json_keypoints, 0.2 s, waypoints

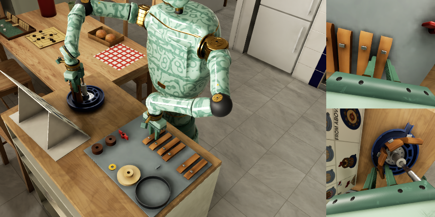R 516 -231 135, 0 0 -100, -85 -53 0, 24. L 378 190 23, 0 -1 -100, 1 -100 1, 27. Base. Camera 1035 870 1033, -54 -52 -66, -71 70 4
{"right": {"points": [516.1, -230.5, 254.9, 534.6, -219.1, 134.8, 497.6, -242.5, 134.9]}, "left": {"points": [377.5, 190.5, 142.8, 378.2, 166.5, 22.9, 377.9, 213.2, 22.6]}, "base": [0.0, 0.0, 0.000]}

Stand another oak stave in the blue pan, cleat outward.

{"right": {"points": [515.6, -230.8, 263.3, 534.2, -219.5, 143.3, 497.2, -242.8, 143.3]}, "left": {"points": [377.7, 191.6, 152.3, 378.5, 179.9, 32.4, 378.5, 199.9, 32.2]}, "base": [0.0, -0.2, 0.000]}
